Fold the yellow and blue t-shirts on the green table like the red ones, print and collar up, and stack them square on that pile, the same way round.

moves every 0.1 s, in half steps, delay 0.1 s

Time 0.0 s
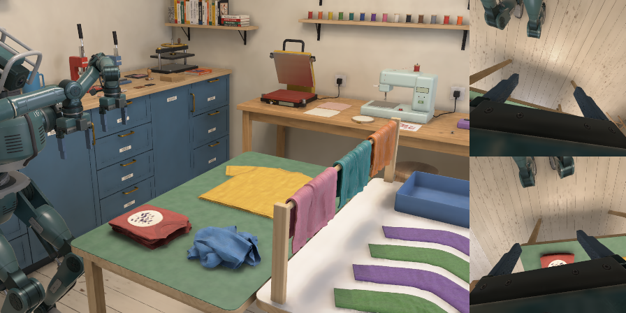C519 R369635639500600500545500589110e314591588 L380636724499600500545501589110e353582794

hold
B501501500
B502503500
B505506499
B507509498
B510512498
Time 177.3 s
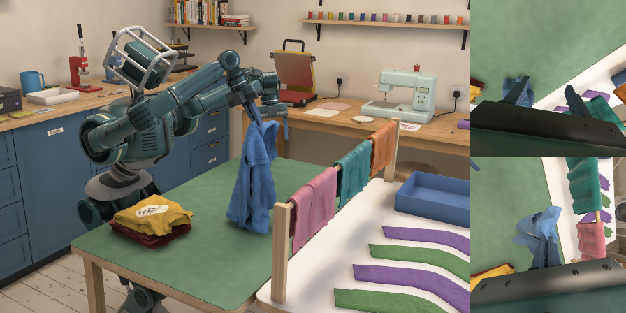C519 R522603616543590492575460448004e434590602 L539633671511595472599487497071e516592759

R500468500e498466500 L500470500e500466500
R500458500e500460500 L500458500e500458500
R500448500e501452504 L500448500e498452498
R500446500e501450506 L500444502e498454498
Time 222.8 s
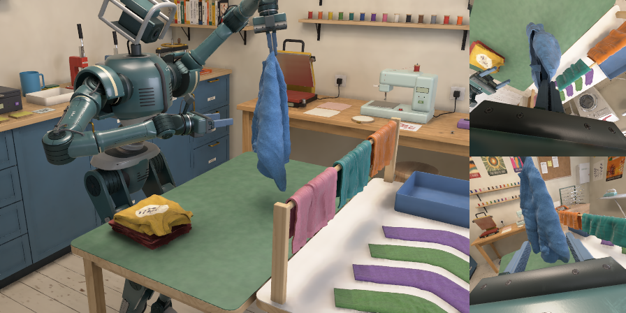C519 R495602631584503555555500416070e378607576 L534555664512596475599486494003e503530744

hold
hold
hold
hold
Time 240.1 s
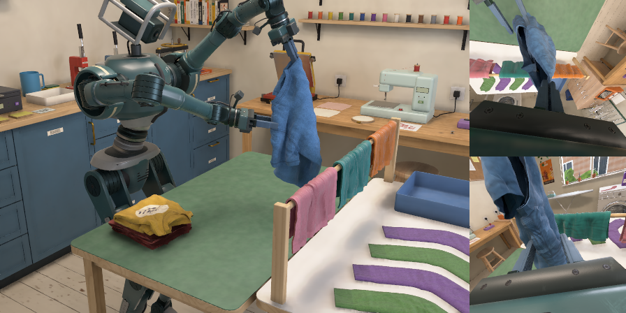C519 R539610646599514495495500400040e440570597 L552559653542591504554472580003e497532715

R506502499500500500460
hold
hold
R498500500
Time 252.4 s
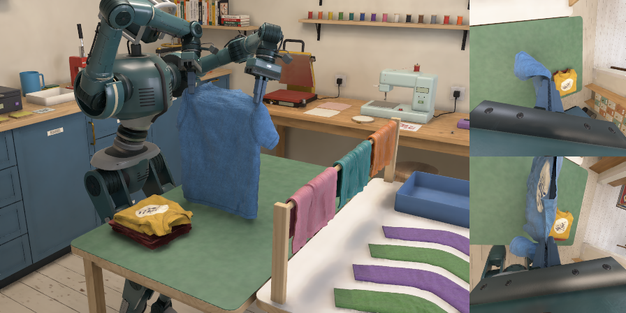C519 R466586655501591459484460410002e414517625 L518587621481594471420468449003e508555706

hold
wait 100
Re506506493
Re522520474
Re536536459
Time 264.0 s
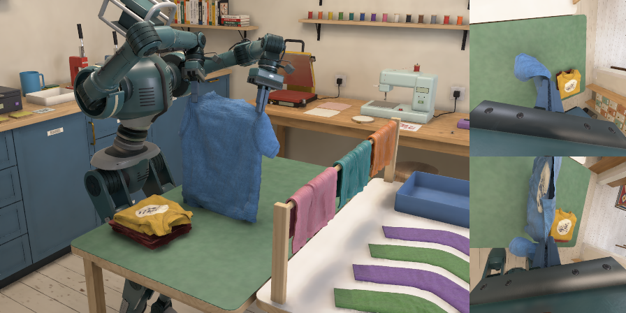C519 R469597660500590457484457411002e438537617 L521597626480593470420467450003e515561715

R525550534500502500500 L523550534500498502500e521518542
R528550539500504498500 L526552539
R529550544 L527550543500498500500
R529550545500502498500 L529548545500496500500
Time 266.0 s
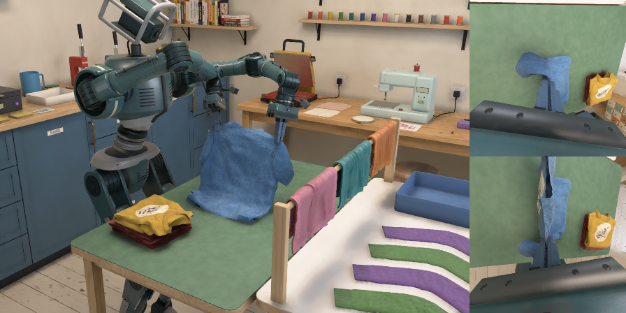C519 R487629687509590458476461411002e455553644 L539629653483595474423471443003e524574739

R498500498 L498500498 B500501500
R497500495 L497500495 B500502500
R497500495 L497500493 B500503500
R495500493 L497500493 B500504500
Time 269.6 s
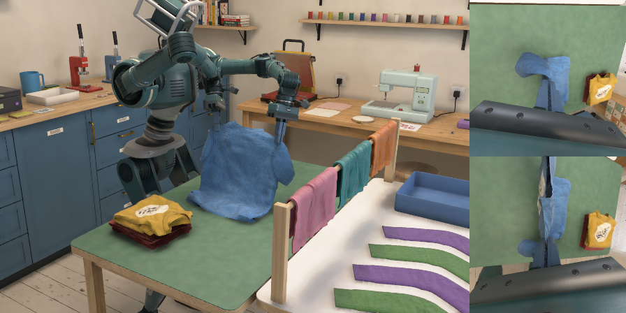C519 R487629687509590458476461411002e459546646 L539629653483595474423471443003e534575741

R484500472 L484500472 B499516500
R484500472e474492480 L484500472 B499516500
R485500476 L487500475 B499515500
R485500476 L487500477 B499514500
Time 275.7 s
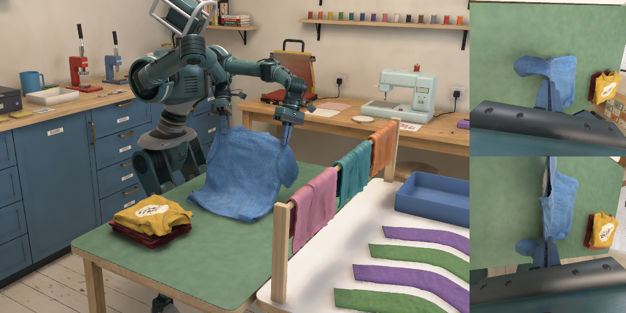C519 R494636698503588453480455413002e471550662 L546636664480593468423465447003e542583755

R531530546495500505500 L531530546493502503500e544512561
R531532546495500505500 L531532546493502503500
R532534548495500505500 L532532548493502505500
R534534549495500503500 L532534548495500505500
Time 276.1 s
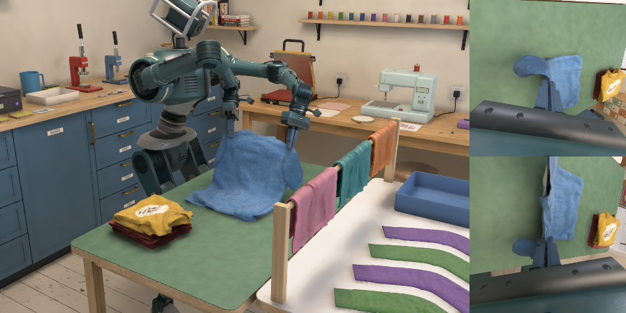C519 R500643708499586450482450415002e482556674 L553643674477590464423460450003e550587768

R532532548495500503500 L532534548495500503500
R531530546495502503500 L530532548495500503500
R529528545494500501500 L531530546495500503500e518516547
R527526543494500499500 L529528544495500503500e515512542
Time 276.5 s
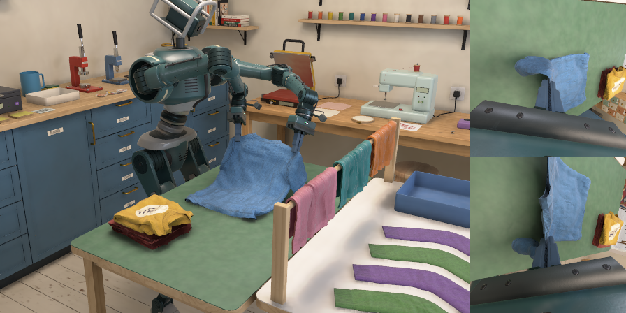C519 R507650718497584446482447417002e490563686 L559650684475588460424456451003e555591779

R526524539496500499500e522536546 L526524541
R523522534496500499500e518542531 L525522536498500502500
R520518529496500499500e514538528 L522518532498500502500
R517514524 L519516527
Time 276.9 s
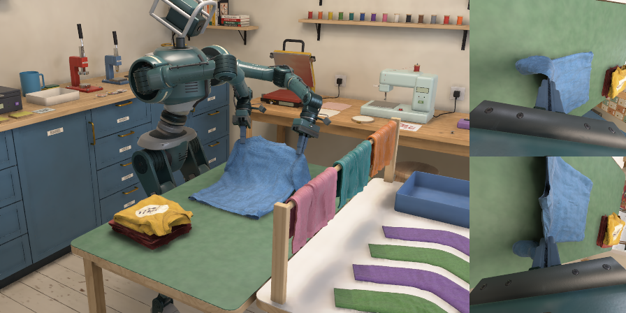C519 R512654726498582443482444419002e494571694 L564654692473587458425454452003e557594786

R509508514498500500500 L509508514
hold
R500500500 L500500500
hold
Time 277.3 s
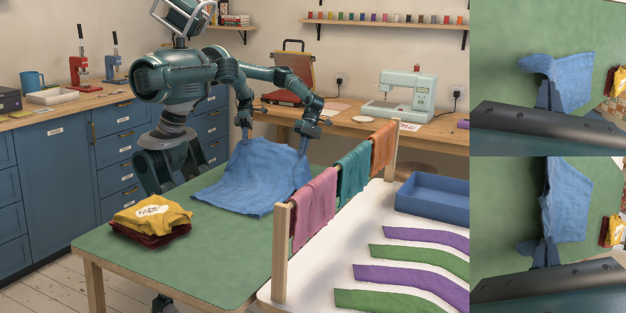C519 R513655728498582443482443420002e495572697 L566655694473587458425454452003e557594788

hold
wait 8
R502506502500498500500 L502506502498502500500
R503512505 L501512504
R506518508500498502500 L503516507498502500500
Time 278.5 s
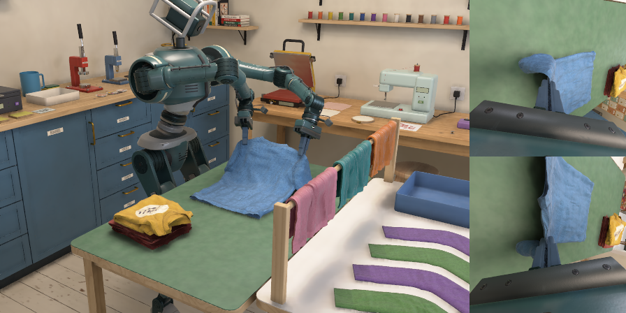C519 R513656728498582443482444419002e495573697 L566656695473587458425454453003e557595788

R508520508500496502500e505528507 L502518509498504500500
R509520506500496502500e504536501 L504520511
R512520503e503532503 L501520513500502498500
R521520499e502522502 L494520517500502498500
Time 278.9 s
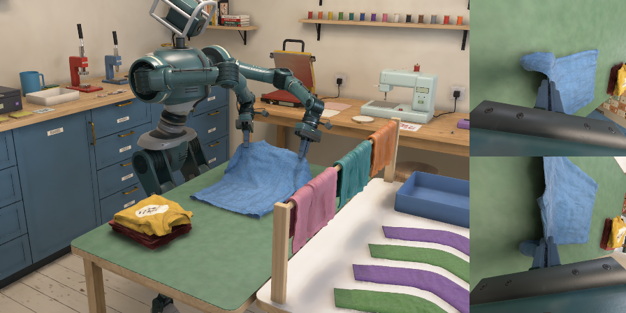C519 R515660730498582443485443419002e496579698 L566660696473586458424454455003e557597790

R530520496500498500500e502532500 L487520522
R530520493e500540498 L484520523
R530520493e500530500 L482520525
R526520494498500498500 L483520523
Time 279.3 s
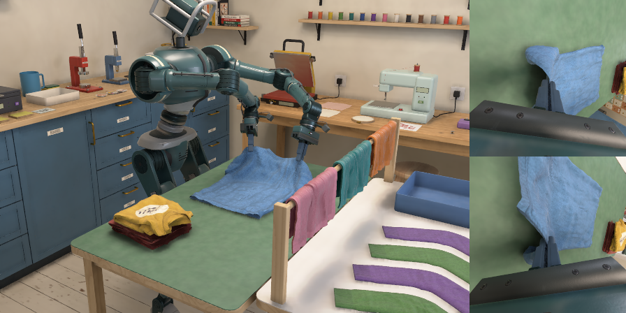C519 R521665729498582443485443419002e496586698 L564664701473587458423455455003e558599795

R523518497 L487518522
R519520498497498497500 L490522518
R517518498e500524508 L490522516
R513516499498500498500e497528497 L493518513
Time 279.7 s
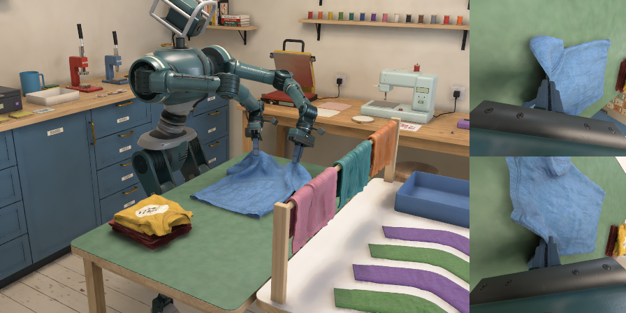C519 R526669728500581441485442420002e496589700 L561669705473587458423454455003e558601799

R509514498e498522500 L494514509
R504508499498500498500e498512500 L497508505
R502502500
L500500500
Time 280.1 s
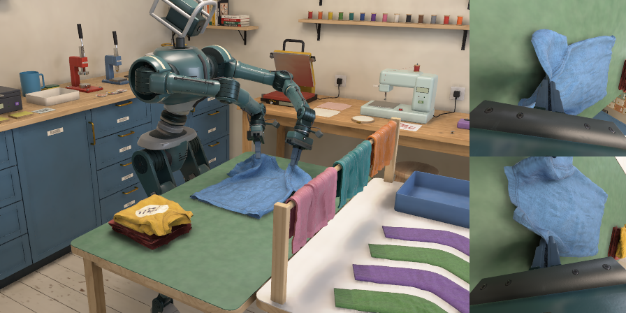C519 R527671728501581441484442420002e495593700 L560671707473587458423454455003e558601800

hold
hold
R500506502502502500500 L502506502
R501512504504504499500 L503512503502498500500
R501518506504506499500 L503518503504494501500
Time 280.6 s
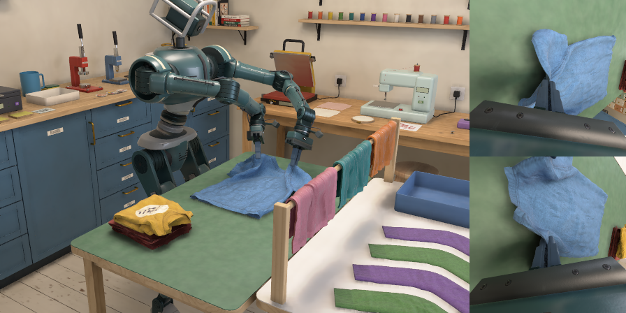C519 R527672728500582442483443420002e495593700 L560672707473587458423455455003e557602800

R500520508504506499500 L503518503506494501500
R498520510507506497500 L505520505506492501500
R495520511507508497500e495526495 L507520504506492501500
R493520513507510495500e494532492 L510520502505490503500
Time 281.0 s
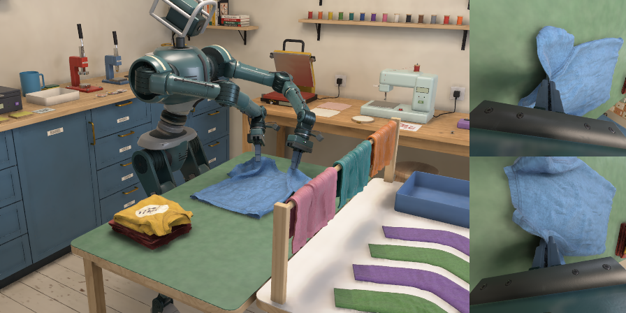C519 R527676730499584445479446418002e495597700 L561676708475588460426456449003e557603799

R491518514505512495500e493528494 L512518501505488503500
R488516516505514495500e496522501 L516518500505486503500
R486516517505514495500 L519516496505488503500
R485514519503514495500 L519514496507488504500
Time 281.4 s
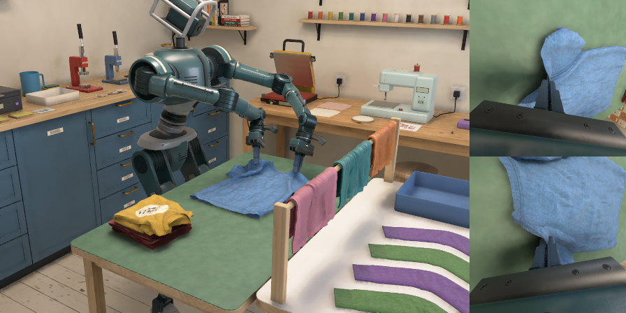C519 R524679733497586449470450418002e494602700 L564680708476589462432456441003e556605796

R486512517503512495500 L519512496505488503500
R486510517501512494500 L519510496503486503500
R486510517500512492500 L521508497503486505500
R488508518499510494500e496520509 L517506496503490505500
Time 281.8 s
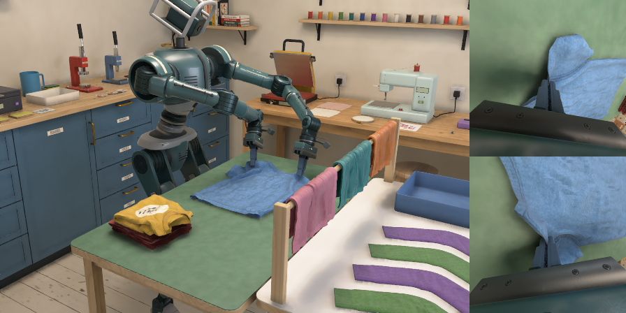C519 R521682737496587451461453421002e493605702 L568682707477590463439457434003e555606793

R488506516499508496500e493522505 L515506497503492505500
R489506512499508496500e493520503 L515506497502492502500
R491504510501508496500e495516503 L513504497502492502500
R494502507e498510502
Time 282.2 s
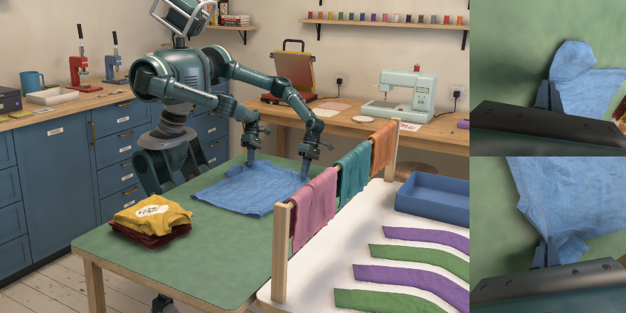C519 R519683740496587451454455424002e492609702 L571683706476590463444456429003e555607790

hold
hold
hold
hold
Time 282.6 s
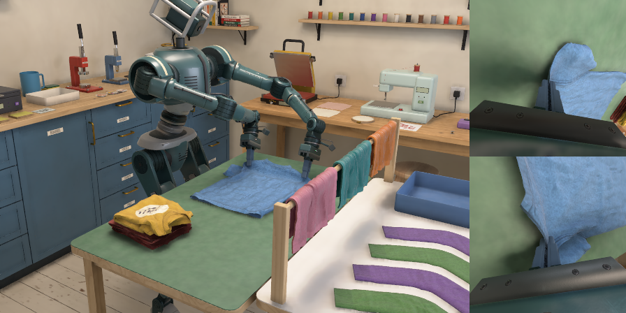C519 R519683740496587451453455424002e492609702 L572683706476590463445456429003e555607790

hold
R500500500500500500530 L502500500500500500530
hold
hold
L498500500
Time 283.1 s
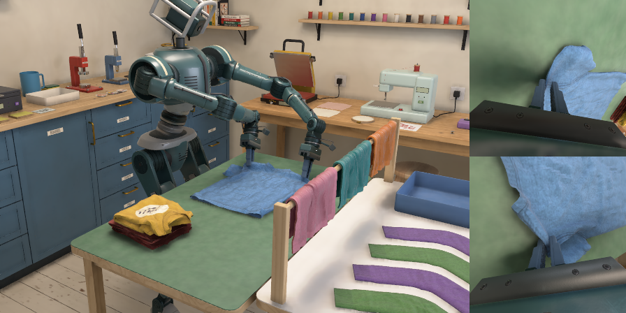C519 R519683740496587451453455424020e492609703 L572683706476590463445456429022e555607790

hold
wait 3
R500500502
R501500504502500498500 L502500502
R503500505505500497500 L503500505502498498500
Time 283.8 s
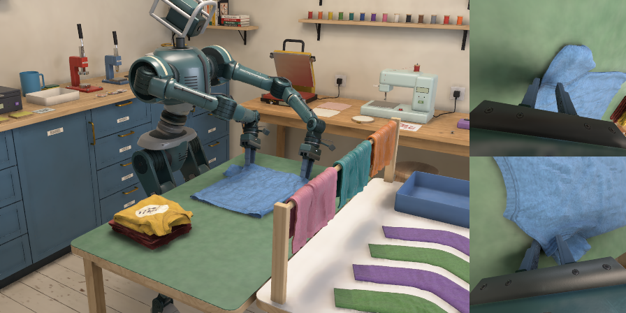C519 R518683741496587451453455424032e492609703 L572683706476590463445456429033e555607790

R505498505505500497500 L505498507
R505496505506500499500 L505498507504500499500
R505496505506500499500 L505498507504500499500
R505496505507498497500 L503496507505500497500
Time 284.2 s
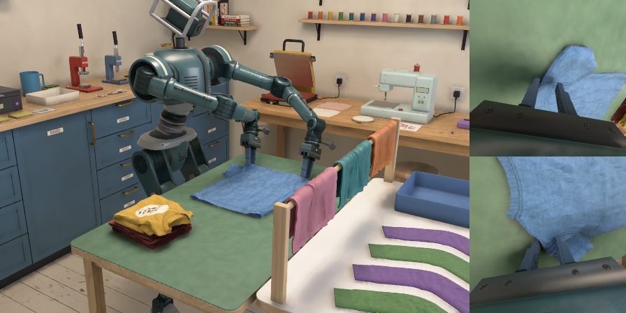C519 R519683742497589455452459422032e492609701 L573683708477591465446458427033e555606790

R505494505507498497500 L505494507
R503492503509500498500 L503492505504498499500
R504492501509500498500 L503492503505496497500e505482497
R504490499509498498500 L502490500505494497500
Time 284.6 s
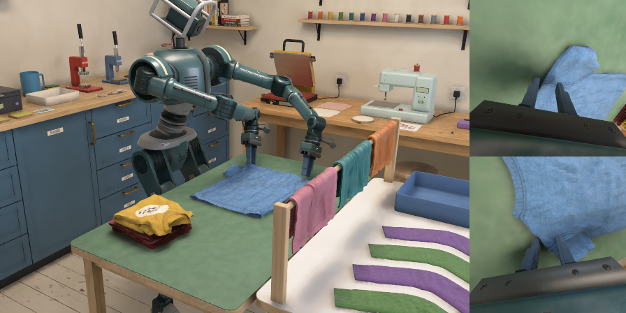C519 R520681743499592461452465420032e492608698 L574682709480593468446462425033e556604791

R502484498511494498500 L502484500507488495500
R503476497512494501500 L502478500509484496500
R503468495512492501500 L504470501510482494500
R504464493512492501500 L504466499510480494500
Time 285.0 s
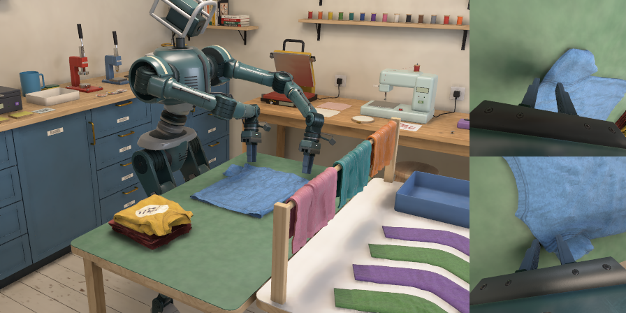C519 R521678742501594467455471416032e492605692 L574678709485595471452468419033e557599791

R504462491513492499500 L504464499512480494500
R505464489512492501500 L502468498512480494500
R505472487512488503500 L503474497509478496500
R507476479510482502500 L503482495505474497500
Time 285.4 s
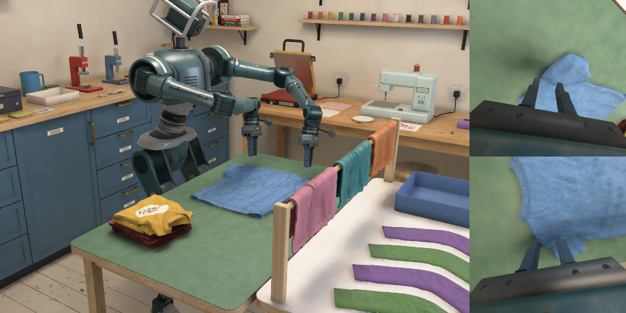C519 R522670740502597476461479410032e490601685 L575671709493597477463476410033e558593789

R505482468505478503500 L504486493503474497500
R504482454503476503500 L505486489500472498500e500484492
R504484439505474503500 L505488487500472498500e499484487
R502484427505474505500 L505488485500472498500e498488483
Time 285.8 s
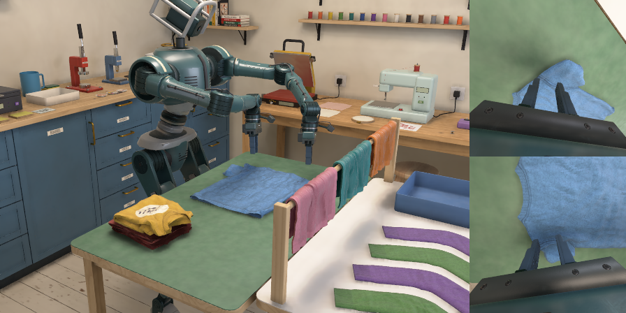C519 R523666732504598481476482404032e487598674 L576668707500598478482479404033e558590788

R500484418503474505500 L504490480500472498500e496490483
R500486412503474503500 L505490479500472498500e494490474
R499488403505474503500 L505492479500470498500
R501488398505474505500 L505490477500470498500
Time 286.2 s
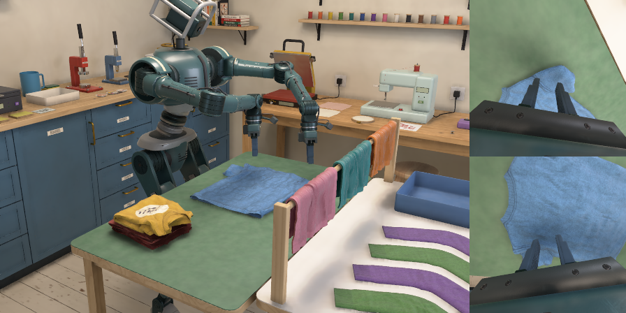C519 R524662712505599486498486401032e478593660 L577665702506598480504479402033e556588783

R496492399505472505500 L502496480500472498500
R500490402503472503500 L505492479500472498500
R499492403503474503500 L504494480500470498500
R498494407503474505500 L504496480500472498500
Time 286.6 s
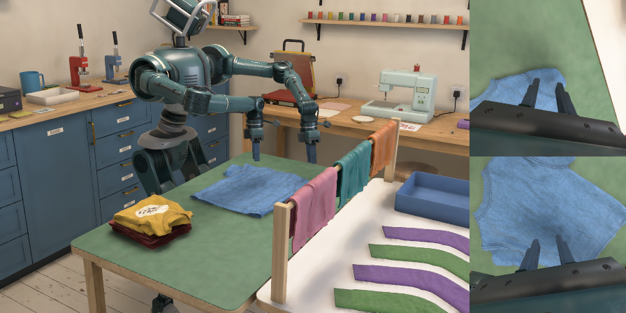C519 R524661694504599489516489402032e466590648 L578664699511598482522480405033e555587777

R501498416503474505500 L505498485500474498500
R501500422503474503500 L505500487498474500500
R500502426503472503500 L503502486496474499500
R499502430503472503500 L503502486496476501500
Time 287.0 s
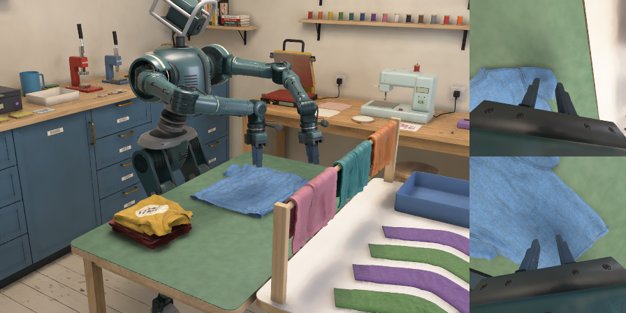C519 R524661676503600493534492406032e457589642 L579664696515598484540479411033e553588773

R501506433502474502500 L503502488496478501500e494498488
R500508436502474502500 L504504491496480501500e495496487
R500510436502474500500 L504504491496480499500
R502508439502476500500 L504504491496478499500
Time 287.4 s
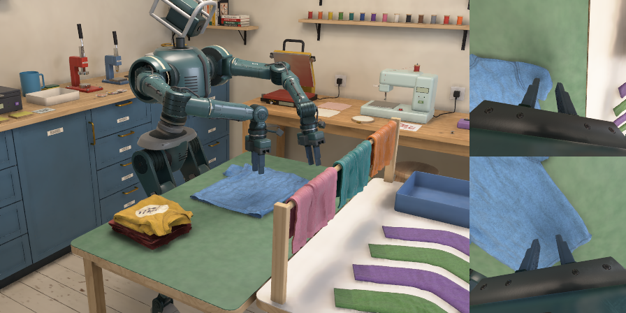C519 R524662662502600495552494415032e452590639 L580665693517597484554477419033e552587771

R501514443502478502500 L502508490496480501500
R500514445502478502500 L504510491496480501500
R500514447502478502500 L502510492496482501500
R499514449502478500500 L502508492496482499500
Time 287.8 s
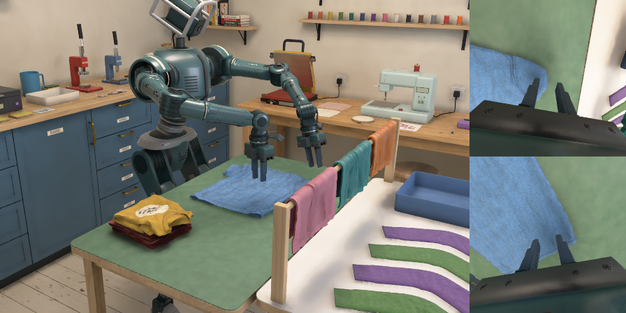C519 R524665650502600497565496424032e451592639 L581667691520597484566475429033e550589768

R500514453502480500500 L502506492498484500500
R500516455502480502500 L501508494498484500500
R501516459502482502500 L503508495498484502500
R501514461502484500500 L503510497496486501500
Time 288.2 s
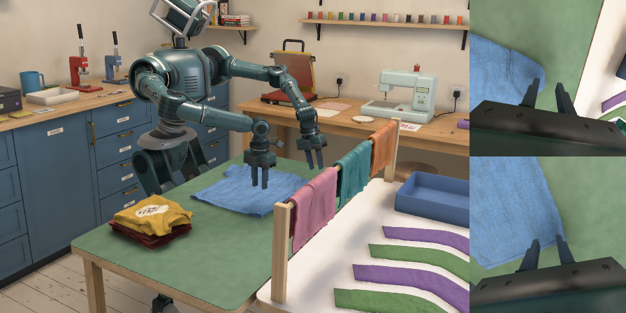C519 R524668640501600499575499434032e451593639 L581668690522596485574473438033e549590766

R502512464500484500500 L501508496496488499500
R501512467500486500500 L501508496498488500500
R500514471502488500500 L501506494498488500500
R499512477502490500500 L501506496498492500500
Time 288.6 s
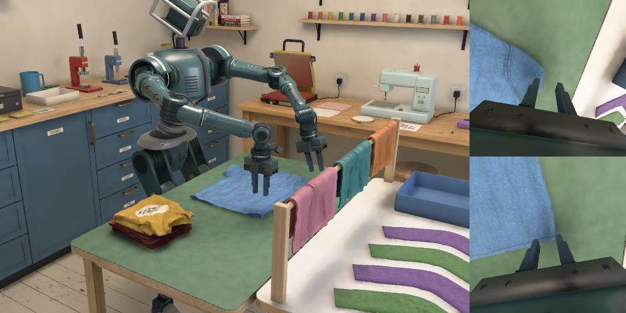C519 R524670632501600500582499443032e452595640 L581670689523596485579472446033e548592765

R501506488 L500504500500496500500
hold
hold
hold
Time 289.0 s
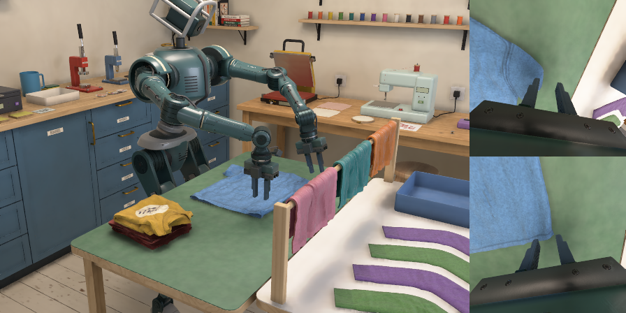C519 R524672630500600500584500446032e452596640 L581670689524596485581472448033e548592765

R500506498 L498502498499500504500
R500512498 L498504498498500508500
R498518498 L496508499497502512500
R498522498 L496510499495502513500
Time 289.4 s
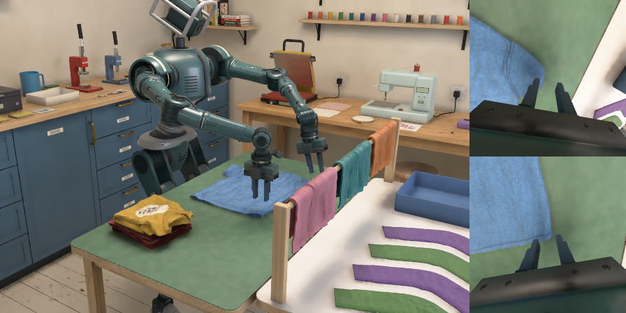C519 R524674630500600500584500446032e453597641 L581671688519597484582476448033e548594765

R498524498 L498514500495502515500
R500526498 L498520500496502516500
R500528498 L496526499496502518500
R500530498 L496528499496502518500
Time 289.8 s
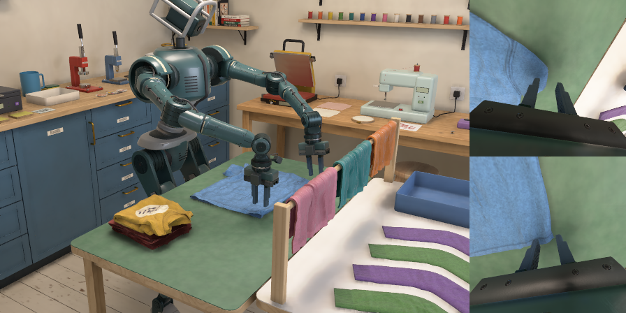C519 R524679629500600500584500446032e454600642 L580675688507598480583484447033e546599764

R500528498 L500530500496502518500
R502526500 L498532500496502516500
R500524500 L500534502498500510500
R500524500 L500534502
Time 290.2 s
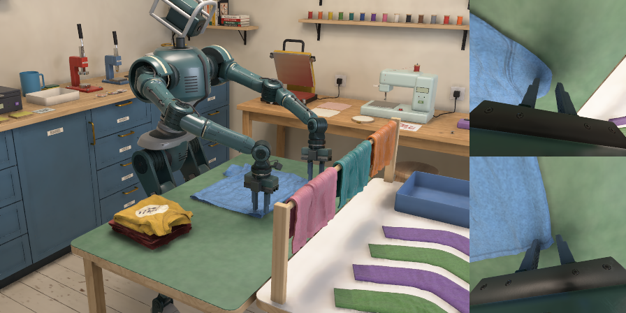C519 R524685629500600500584500446032e455603643 L580682688496597478584491447033e541605759

R500518500 L500530498
R500516500 L498528500e451520456
L498516502e465512472
R500504500 Le486504489
